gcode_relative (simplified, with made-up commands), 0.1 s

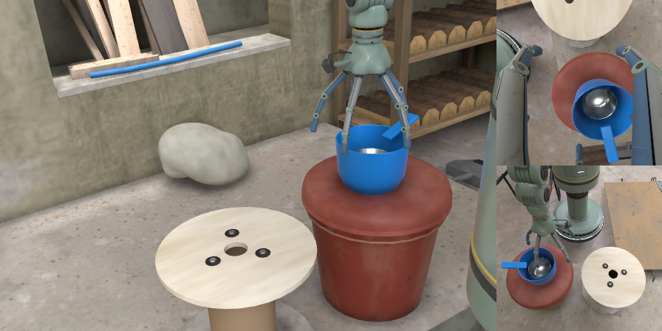R 543 -107 510, 1 0 -100, 47 -89 1, 182, tips 0 -108 187, 103 -33 187, 63 87 187, -63 87 187, -102 -33 187. Camera -247 616 969, 79 -43 -45, -51 -86 -7

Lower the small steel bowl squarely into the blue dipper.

G91 G1 X-5.0 Y0.7 Z7.2
